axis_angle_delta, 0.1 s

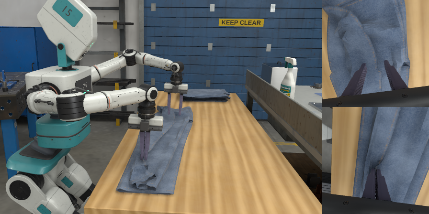R 461 -232 24, -5 0 -100, 100 2 -5, 3. L 549 319 52, -3 0 -100, 100 -3 -3, 50. Base. Camera 629 -1309 517, -9 96 -26, 99 10 1

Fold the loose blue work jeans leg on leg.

right position: 0.0 0.0 0.0; rotation: -0.12 -0.89 0.44 0.1; gripper: 0.5
left position: -0.1 0.0 -0.4
base: 0.0 0.0 0.0
